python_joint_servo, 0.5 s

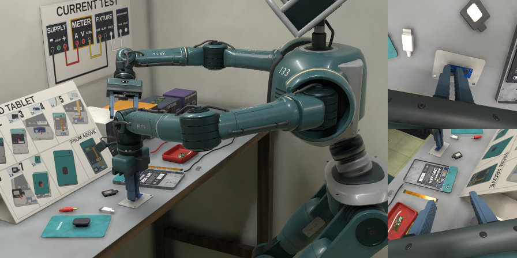R joints 91 27 -89 47 -46 82 -91, 607 -124 153, -8 72 -69, 96 24 14, 60. L joints 90 34 -99 84 91 -81 26, 524 176 24, 0 0 -100, -40 -92 0, 9. Torso joints 311. Base. Camera 195 1616 704, 10 -94 -32, -99 -10 -3
right.servo_j([1.581, 0.478, -1.546, 0.817, -0.795, 1.426, -1.582])
right.gripper.move(0.060)
left.servo_j([1.567, 0.600, -1.736, 1.465, 1.585, -1.408, 0.457])
left.gripper.move(0.009)
torso.move(0.311)
base.move(0.000, 0.000, 0.000)

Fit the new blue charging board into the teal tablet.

right.servo_j([1.581, 0.480, -1.546, 0.821, -0.795, 1.425, -1.581])
left.servo_j([1.595, 0.600, -1.720, 1.497, 1.599, -1.440, 0.499])
left.gripper.move(0.000)
